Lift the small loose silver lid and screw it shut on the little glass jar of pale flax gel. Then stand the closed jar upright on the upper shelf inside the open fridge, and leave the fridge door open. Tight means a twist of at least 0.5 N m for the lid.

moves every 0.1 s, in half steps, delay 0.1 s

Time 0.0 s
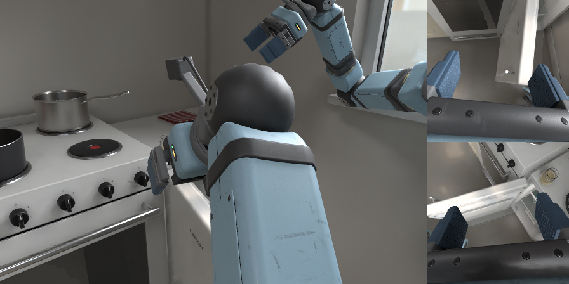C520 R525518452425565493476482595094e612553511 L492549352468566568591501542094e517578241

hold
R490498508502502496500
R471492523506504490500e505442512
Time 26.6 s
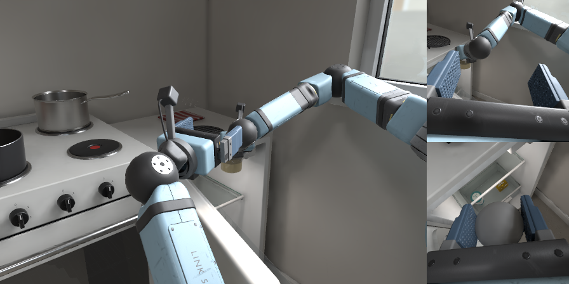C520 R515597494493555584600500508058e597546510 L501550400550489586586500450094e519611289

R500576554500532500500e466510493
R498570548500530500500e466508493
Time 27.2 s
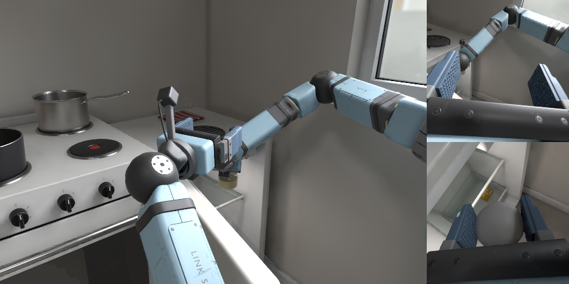C520 R515619510520554582597500477058e588550508 L501550400550489586586500450094e519611289

R500498500
hold
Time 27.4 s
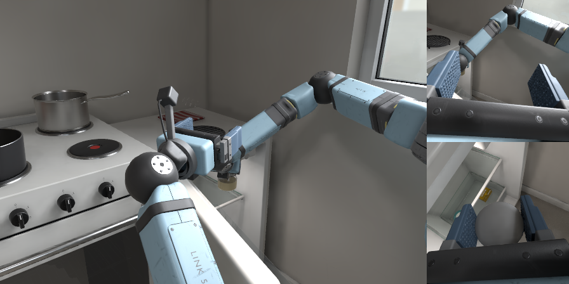C520 R515620510521555581597499475058e587550508 L500550400550489586586500450094e519611289

hold
hold
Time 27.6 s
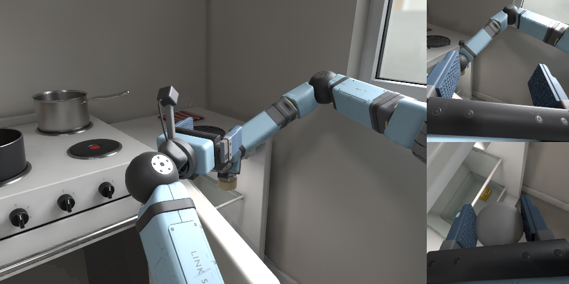C520 R515620510521555581597499476058e588550508 L501550400550489586586500450094e519611289

R508526510502496500500
R515556523500490500500e516524507
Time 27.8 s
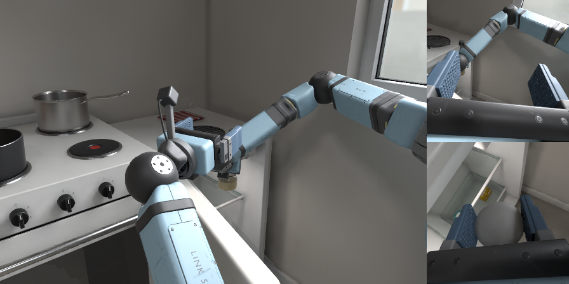C520 R515620510521555581597499476058e588550508 L500550400550489586586500450094e519611289

R523580533500484500500e528538511
R524588535500480502500e530540511
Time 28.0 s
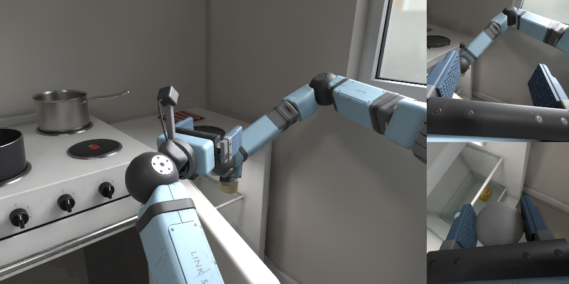C520 R516626513518554582598499479058e589553509 L501550400550489586586500450094e519611289

R524592537500480502500e528538507 Le500500502
R522592541500480500500e522534505 L500500500
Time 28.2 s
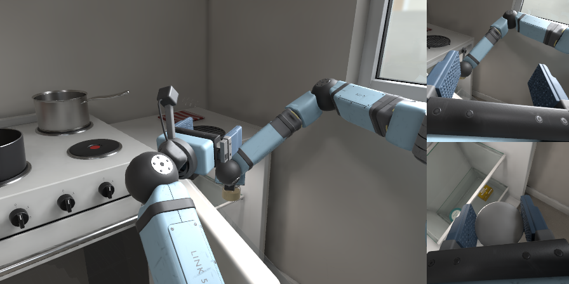C520 R519636517512554583599500486058e592557510 L501550400550489586586500450094e519611289

R514592547500478500500e516534503
R502588550498474500500
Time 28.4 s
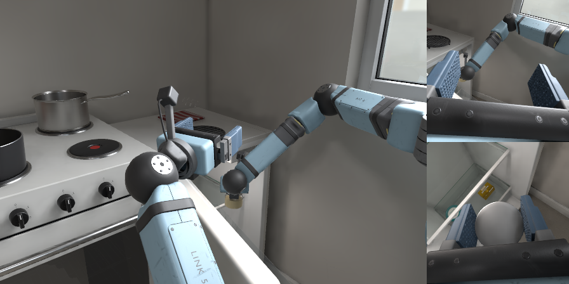C520 R521646522506554584600500493058e594561510 L500550400550489586586500450094e519611289

R485580559498474500500
R469570565500472500500
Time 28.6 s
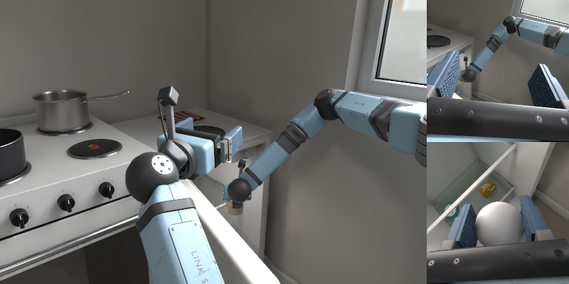C520 R522656527498555584600500503058e595565510 L501550400550489586586500450094e519611289

R451558568500472500500
R437544571500474500500
